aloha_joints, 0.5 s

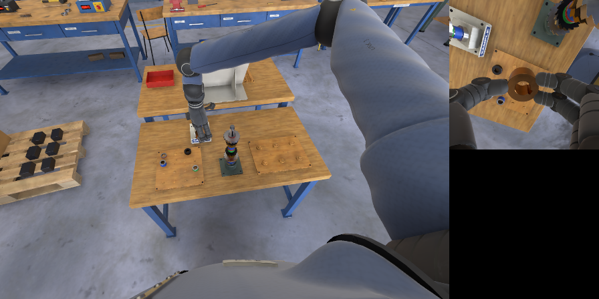R joints 94 20 -111 97 -70 0 -31, 756 -16 248, 2 1 -100, -95 -31 -2, 36, tips 0 -33 159, 15 25 160, -15 25 160. Torso joints 892. Base. Head -11 52. Camera 133 -19 930, 60 -11 -80, -18 -98 0
[1.639, 0.352, -1.930, 1.698, -1.222, -0.004, -0.548, 0.24, 0.000, -0.033, 0.159, 0.015, 0.025, 0.160, -0.015, 0.025, 0.160, 0.892, 0.000, 0.000, 0.000, -0.185, 0.913]

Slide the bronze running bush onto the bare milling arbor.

[1.785, 0.498, -1.934, 1.888, -1.268, 0.089, -0.620, 0.14, 0.000, -0.024, 0.155, 0.015, 0.016, 0.156, -0.015, 0.016, 0.156, 0.892, 0.000, 0.000, 0.000, -0.185, 0.914]
